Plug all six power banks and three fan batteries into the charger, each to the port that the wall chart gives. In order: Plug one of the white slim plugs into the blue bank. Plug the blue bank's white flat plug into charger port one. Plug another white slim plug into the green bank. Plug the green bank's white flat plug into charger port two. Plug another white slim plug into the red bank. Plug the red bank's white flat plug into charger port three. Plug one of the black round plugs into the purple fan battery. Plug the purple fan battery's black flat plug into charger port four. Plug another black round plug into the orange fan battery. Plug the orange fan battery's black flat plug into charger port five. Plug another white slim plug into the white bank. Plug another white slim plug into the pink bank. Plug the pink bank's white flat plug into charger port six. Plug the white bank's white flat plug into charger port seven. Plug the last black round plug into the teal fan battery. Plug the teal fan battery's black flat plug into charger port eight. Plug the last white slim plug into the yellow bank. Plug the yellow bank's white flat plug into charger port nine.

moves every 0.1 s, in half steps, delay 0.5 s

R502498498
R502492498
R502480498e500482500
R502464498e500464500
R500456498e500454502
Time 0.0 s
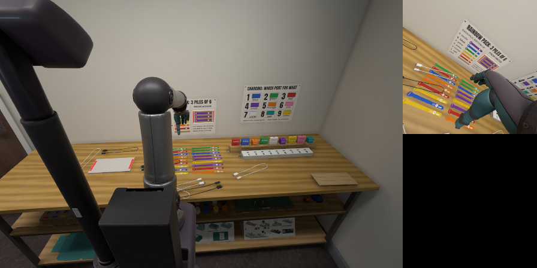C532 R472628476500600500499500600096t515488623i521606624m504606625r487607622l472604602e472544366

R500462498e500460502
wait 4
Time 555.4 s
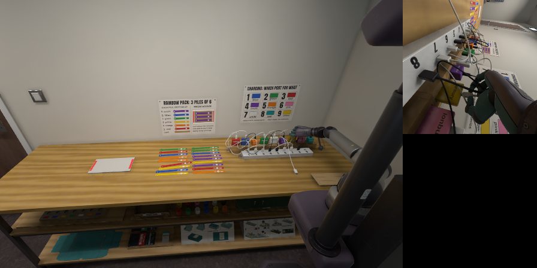C532 R668677538488550586401490492001t514535606i519558609m506545562r490542556l478542551e703647411

R498492498506500496500t503494502i500506499m500500504r500499503
R498486498509500489500t502495500i500505499m500500502r500500502l500500502
R498482498513502487500t501499499i500501500m500500502r500500502l500500502
R500482500515502485500t500501499m500500504
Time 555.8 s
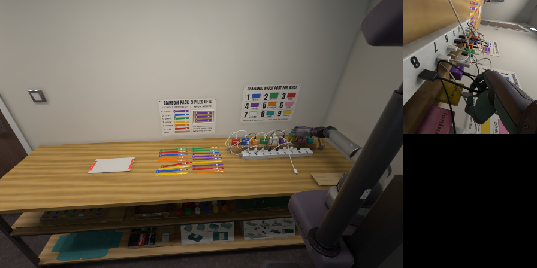C532 R668677538488551585401490492001t515535606i518558609m506544565r490542558l478541552e703647411

R500488500t499501500m500500503r500500502l500500502
hold
hold
R498498498502500498500
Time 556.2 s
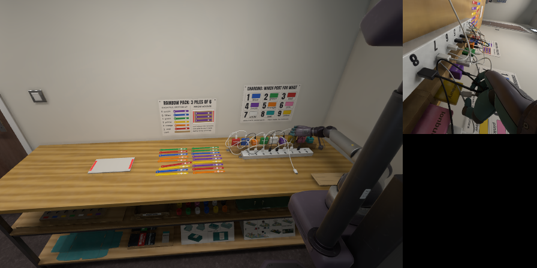C532 R668676539489549587401494491010t518529607i518564607m506543571r490540564l478540556e703647410

Rl501499501
hold
hold
R500500498t500505500i500495500
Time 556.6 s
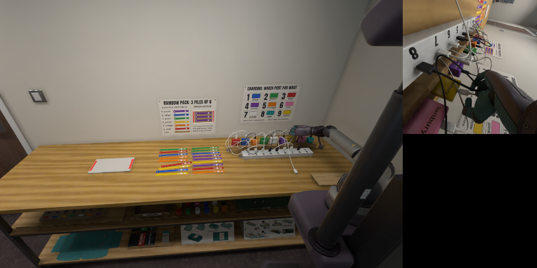C532 R669674539493544589400499492009t517530607i518564608m506543574r490540566l478540559e704646409

hold
R500500498i500495500
Ri501495500
Rt500501500i500499500
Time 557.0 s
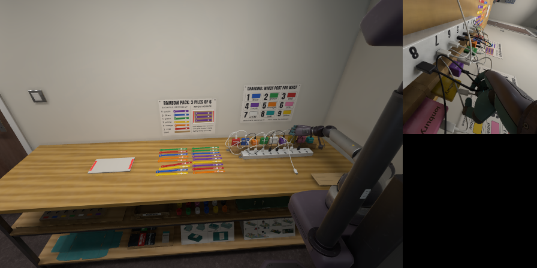C532 R669674539493544590400500492009t517530607i518564608m506543574r490540566l479539559e704646409

R500500498t500502500
R500506498t501501498i501496498
R500510498t501505496i502491495m500500497r500500497l500500498
R500514498t501508495i502488494l501500497
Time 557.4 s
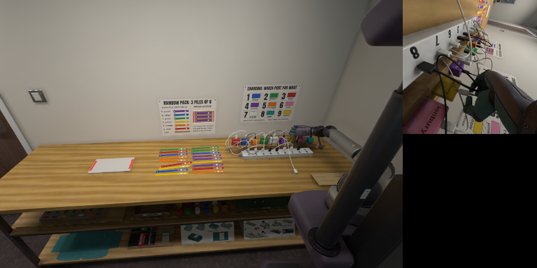C532 R669674539493544590400500492001t517535607i518559608m506543574r490540566l479539560e704646409

R500518498t502511494i502487493m500500497r500500497
R500520498t503513493i503486492m500500497r500500497l501501497
R500524498t503515492i503484490m500500497r500500497
R502524498t504517491i502482489m500500497r500500497l500500498
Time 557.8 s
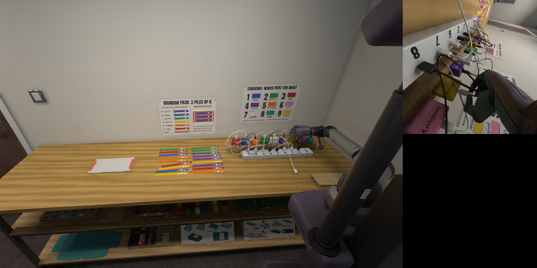C532 R669675539493544590400500492001t517535606i519558608m506543574r490540566l479539559e704647409

R500522498t505519489i504481487m500500497r500500497l500500498
R498512500i504480487m500500497l500500498
R498504502m500500497r500501497l500501498
R498500502m500500497l500501498
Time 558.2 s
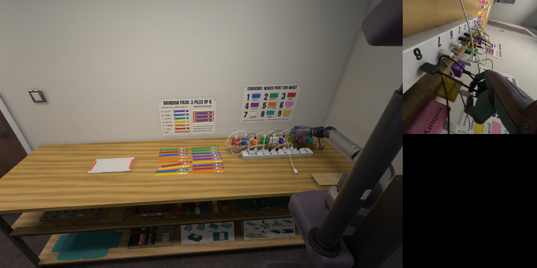C532 R669676539493543590400500492001t515534606i519558608m506543570r490540562l479540556e704647409

hold
Rm500501498r500501499l500501499
hold
hold
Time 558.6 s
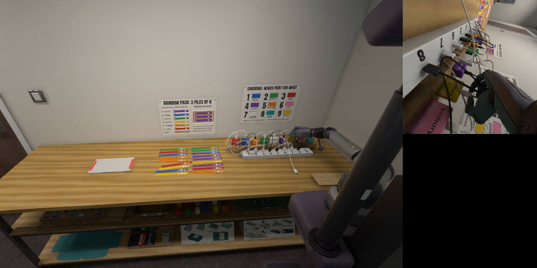C532 R669677538493543590400500492001t514535606i518558608m506543566r490540559l479540553e704648408

R498506498m500501500r499501499
R500508498
R500510496
R500514494
R500516494
